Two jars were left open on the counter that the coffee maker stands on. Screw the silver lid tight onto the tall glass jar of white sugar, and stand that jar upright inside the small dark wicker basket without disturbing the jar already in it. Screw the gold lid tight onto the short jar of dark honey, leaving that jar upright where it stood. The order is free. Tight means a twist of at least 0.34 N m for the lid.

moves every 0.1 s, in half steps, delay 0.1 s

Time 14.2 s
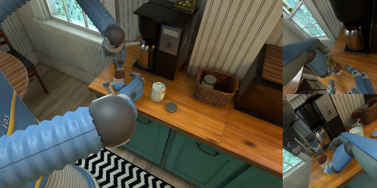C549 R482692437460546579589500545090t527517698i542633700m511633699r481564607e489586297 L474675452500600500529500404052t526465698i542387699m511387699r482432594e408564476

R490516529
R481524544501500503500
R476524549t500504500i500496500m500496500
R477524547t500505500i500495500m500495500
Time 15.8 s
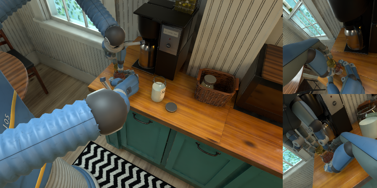C549 R475698451460545580589500545066t526525698i542616700m511619700r481564607e483594309 L474675452500600500529500404052t527465698i542388699m511387699r482432594e409564476

Rt502533494i498487497m499485496 L508520493505472507500e532498476
Ri498486497r500500495 L509528491507458508500e552494457
R505504498500500500500t503531494i499484497m500484496r500500495 L512526490508452506500e554484449
Ri499484497 L507516495507454504500e538482459
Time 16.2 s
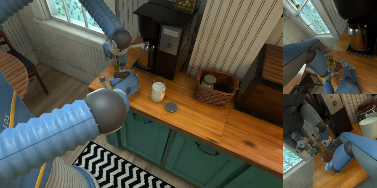C549 R475698451460545580589500545062t526529698i541616700m511618699r482564601e483594309 L474678451497600502545503411052t527465698i542388699m511387699r482432594e415564471

Rr500501496 L503508499504458502500
R501502498i498485497m499485496r500501496 L499504502503460499500
L498504504503462499500
Rr500501496 L499504502503462499500
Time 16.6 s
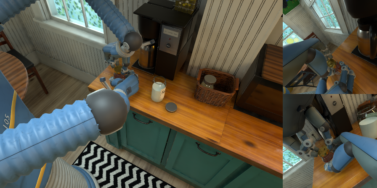C549 R475698451460545580589500545061t527529698i542615700m511617699r481565595e483594309 L474680451495600504567506426052t527465698i542388699m511387699r482432594e421562464

L499504502501464498500
Rr500502497 L500504500499464497500
L499504502497464496500
Rr500502498 L499506502496464494500
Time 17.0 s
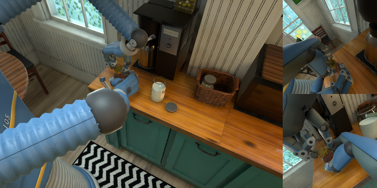C549 R475698451460545580589500545061t527529698i542615700m511617699r481567591e483593309 L474680452496600504582506443052t527465698i542388699m511388699r482432594e423564464

L499506502495470493500
L500508500495476493500
L503508499495484496500
L504508497
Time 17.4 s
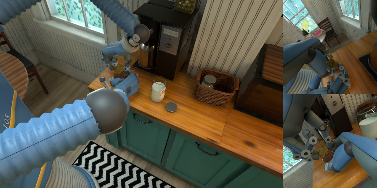C549 R475698451460545580589500545061t527529698i542615700m511617699r481569590e483593309 L474681452500600501591501458052t527465698i542388699m511388699r482432594e421565466

hold
hold
L504506497500496500500
L504508497
